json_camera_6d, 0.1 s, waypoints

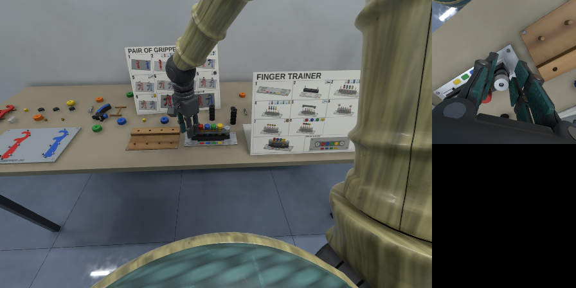R -103 -57 661, -1 69 72, -70 -52 49, 30. Base. Head -17 46. Camera 511, 0 -70 -72
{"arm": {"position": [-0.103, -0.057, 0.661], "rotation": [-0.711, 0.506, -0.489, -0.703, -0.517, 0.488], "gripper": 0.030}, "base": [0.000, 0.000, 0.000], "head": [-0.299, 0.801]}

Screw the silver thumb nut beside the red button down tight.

{"arm": {"position": [-0.102, -0.056, 0.660], "rotation": [-0.618, 0.566, -0.546, -0.786, -0.450, 0.424], "gripper": 0.022}, "base": [0.000, 0.000, 0.000], "head": [-0.285, 0.801]}
